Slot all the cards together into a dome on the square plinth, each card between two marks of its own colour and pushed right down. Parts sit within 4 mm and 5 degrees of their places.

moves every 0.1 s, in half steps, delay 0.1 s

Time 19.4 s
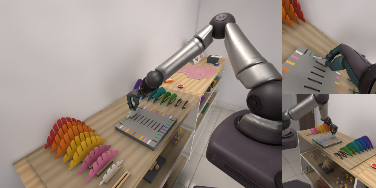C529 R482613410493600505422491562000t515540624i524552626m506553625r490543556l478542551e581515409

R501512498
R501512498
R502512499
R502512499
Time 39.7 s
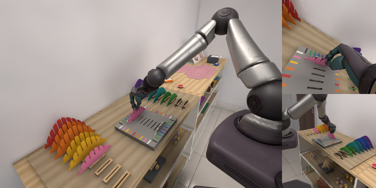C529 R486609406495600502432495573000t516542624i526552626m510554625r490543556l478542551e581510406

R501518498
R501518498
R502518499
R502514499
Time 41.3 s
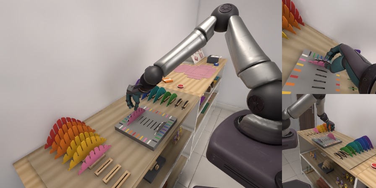C529 R479602394495600502431495572014t515532624i524561626m507562625r490541562l479539556e576506402

R428482383502490499500m499499500r500499504l500500503e408506476
R427490381501490498500e401512474
R427496381499490498500r500500502e398518470
R429500379500488500500l500500501e397522465
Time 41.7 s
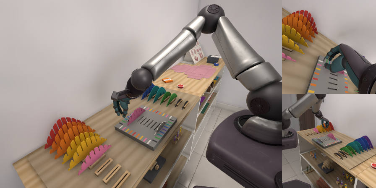C529 R466600374496600502426495568013t515533624i524561626m506561625r490540565l478539559e559508397

R429506381502488499500e397528460
R430510383502490499500e398534454
R430518385500490500500e399538449
R434526392500492500500e404542446
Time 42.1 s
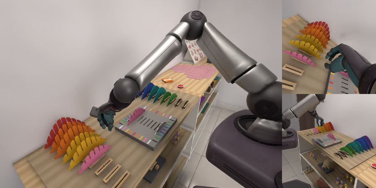C529 R453603354497600503422496563013t515533624i524561626m506561625r490540566l478539559e542513390

R446538409500494500500e416544451
R460546432501496502500e431546461
R478548458
R493544481501498502500
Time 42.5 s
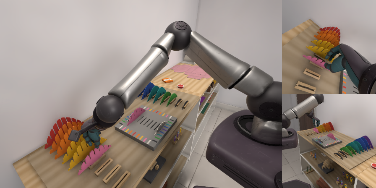C529 R446611343496600503421495561013t515533624i524561626m506561625r490540566l478539559e529520383

R498530494
R502514499
hold
hold
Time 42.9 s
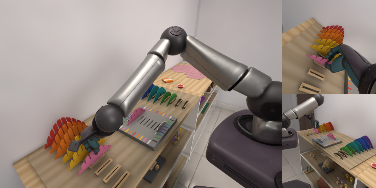C529 R446614342496600503421495561013t515533624i524561626m506561625r490540566l478539559e527522382

hold
Rt500505500i500494500m500495500
R502498501
Ri500493499m500495500
Rt500505500i500493499m500495500
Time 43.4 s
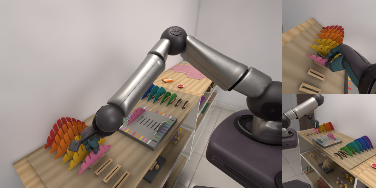C529 R446614343496600503421495560003t515537624i524555625m506556625r490540566l478539559e527522382

Rm500495500
R504496501t500501500i500499500m500495500
R504490501t500506498i498498499m500498499r500500499
R502480499t501513495i498495498m500497497r500500497l501500498
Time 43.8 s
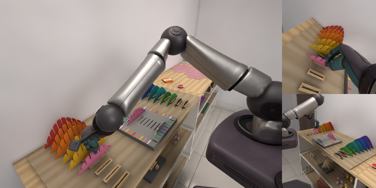C529 R446613343496600503421495561000t515538625i524553626m506553626r490540566l478539559e528522382

R502466499t502518493i498492497m499495496
R502460499m499494496r500500497l501501497
R504468501i498490496m499492496r500500497
R502482499l501500498
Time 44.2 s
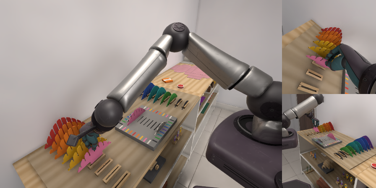C529 R446607343496600503421495561000t515540624i525553625m506553625r490541562l479540556e529519382

Rr500500497l500500498
Rr500500497l500500498
hold
R504498499r500501497l500501498
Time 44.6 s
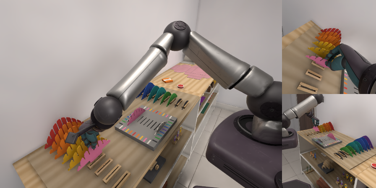C529 R446607343496600503421495561000t515540624i525552625m506553625r491540559l479540554e530518382

R512496505
R530492517e519494517
R550488532m500493497r499501499l500501498e542480532
R576484547e563468539
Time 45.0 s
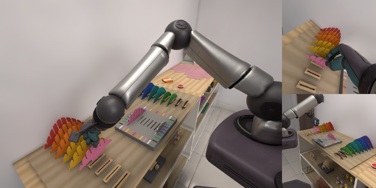C529 R450606345496600503421495561000t515540624i525552625m506553625r490541557l478541552e533517385

R593480557500502500500e580456542
R606478566r500501499e597452543
R611480569500502500500e607450541
R613482570499502502500e615452534
